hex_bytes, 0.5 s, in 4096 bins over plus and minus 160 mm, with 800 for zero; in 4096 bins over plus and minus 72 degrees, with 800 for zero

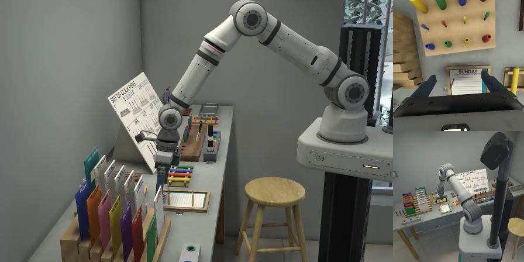R -111 687 1501, -13 99 -7, 7 8 99, 110. Base. Camera 1531, 0 32 95, 100 0 0

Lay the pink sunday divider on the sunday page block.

8914074428BCA06785001800800800
